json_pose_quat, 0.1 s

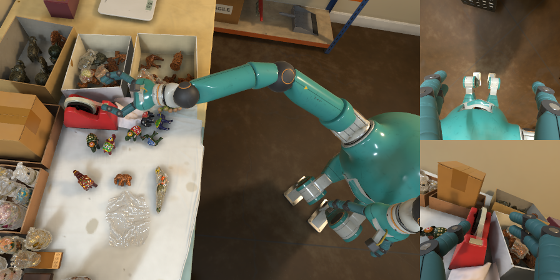R 710 -767 151, 67 -71 -23, -60 -70 40, 59, tips 0 -39 145, 12 37 147, -12 37 147. L 438 -56 171, -1 0 -100, 0 -100 0, 126, tips 0 75 145, 12 -74 147, -12 -74 147. Camera 830 -296 825, -35 -24 -91, -75 65 12
{"right": {"position": [0.710, -0.767, 0.151], "rotation": [0.360, 0.771, -0.152, 0.504], "gripper": 0.059, "thumb": [0.000, -0.039, 0.145], "index": [0.012, 0.037, 0.147], "middle": [-0.012, 0.037, 0.147]}, "left": {"position": [0.438, -0.056, 0.171], "rotation": [0.000, -1.000, 0.000, 0.004], "gripper": 0.126, "thumb": [0.000, 0.075, 0.145], "index": [0.012, -0.074, 0.147], "middle": [-0.012, -0.074, 0.147]}}

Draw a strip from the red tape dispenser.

{"right": {"position": [0.710, -0.767, 0.152], "rotation": [0.360, 0.770, -0.152, 0.505], "gripper": 0.060, "index": [0.012, 0.038, 0.147], "middle": [-0.012, 0.038, 0.147]}, "left": {"position": [0.437, -0.056, 0.153]}}
